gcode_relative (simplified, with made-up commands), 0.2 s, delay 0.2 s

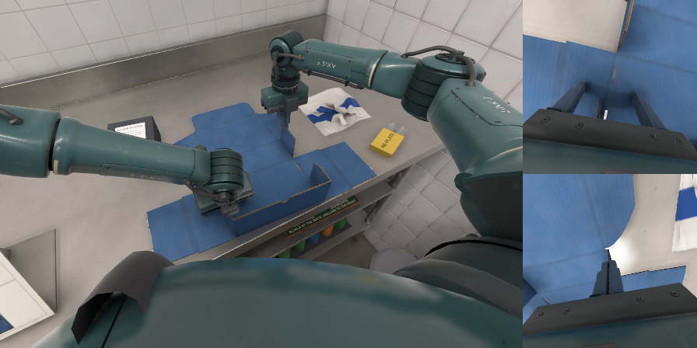R 554 -302 60, -6 0 -100, 0 -100 0, 2. L 412 -75 17, 34 0 -94, 1 -100 0, 85. Base. Head -24 51. Camera 96 -30 509, 57 -26 -78, -41 -91 0

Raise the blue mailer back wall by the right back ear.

T1 G91 G1 X-9.7 Y0.2 Z8.6 A-0.1 B-4.0 C0.0 S5.4
T2 G91 G1 X0.0 Y0.0 Z0.0 A0.0 B0.0 C0.0 S85.1
